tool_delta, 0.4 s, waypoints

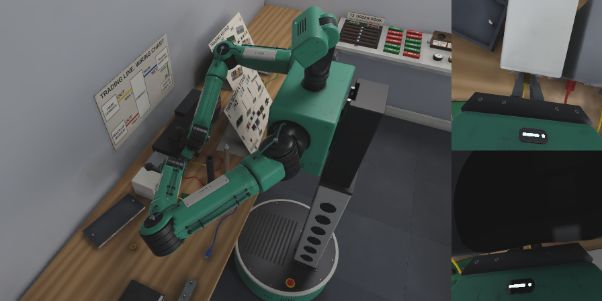R -187 1150 970, -32 94 14, 41 0 91, 14. L -268 1150 794, -32 94 14, 41 0 91, 14. Base. Camera 1192, 0 75 66, 100 1 0

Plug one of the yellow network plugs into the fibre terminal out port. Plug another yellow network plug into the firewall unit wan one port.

R499500500500499499516 L499501499499500500516 B500500500
